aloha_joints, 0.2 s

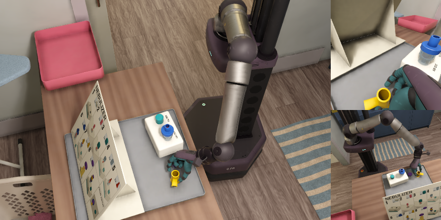R joints -80 72 -9 59 136 -62 -14, 379 560 54, 41 31 -86, 61 -79 0, 29, tips 15 17 124, 15 77 125, 6 44 74, -10 40 66, -22 39 59. Torso joints 734. Base. Camera 488 1184 1345, -7 -58 -81, -99 13 -1
[-1.388, 1.263, -0.160, 1.038, 2.367, -1.074, -0.241, 0.30, 0.015, 0.017, 0.124, 0.015, 0.077, 0.125, 0.006, 0.044, 0.074, -0.010, 0.040, 0.066, -0.022, 0.039, 0.059, 0.734, 0.000, 0.000, 0.000]

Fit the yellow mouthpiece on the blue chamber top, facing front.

[-1.388, 1.264, -0.161, 1.038, 2.366, -1.072, -0.241, 0.24, 0.015, 0.022, 0.124, 0.015, 0.073, 0.125, 0.006, 0.043, 0.073, -0.010, 0.040, 0.065, -0.021, 0.039, 0.059, 0.734, 0.000, 0.000, 0.000]
